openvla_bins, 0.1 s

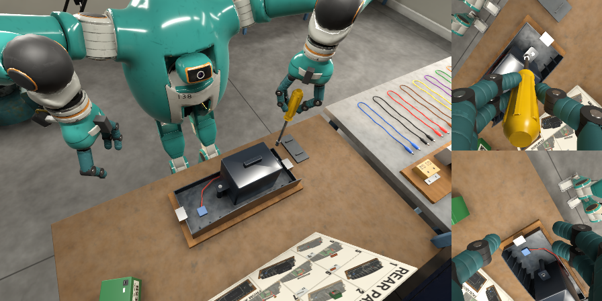R -260 16 493, -6 55 83, 4 -83 56, 55, tips 0 -37 146, 12 35 147, -12 35 147. L 173 -113 572, -7 55 83, 91 37 -17, 14, tips 0 15 144, 12 -13 146, -12 -17 146. Base. Camera 742, 6 -55 -83

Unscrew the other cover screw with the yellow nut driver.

128 128 128 128 128 128 112 128 128 128 128 128 128 128 128 128 119 128 122 125 151 163 0 128 128 128 128 128 128 128 128 128 128 128 128
